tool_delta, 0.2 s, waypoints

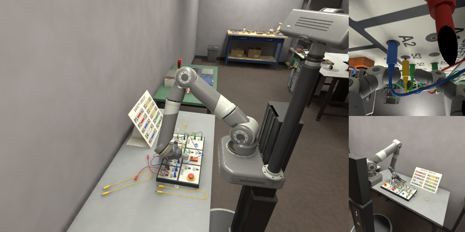R 56 926 1057, 35 69 63, -87 -2 50, 19, tips 0 -22 158, 30 125 157, 0 21 160, -30 122 159. Base. Camera 1844, 1 51 86, 100 -2 0

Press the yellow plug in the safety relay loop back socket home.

R497500499500519500499t500500500i500500500m500499501r500503497
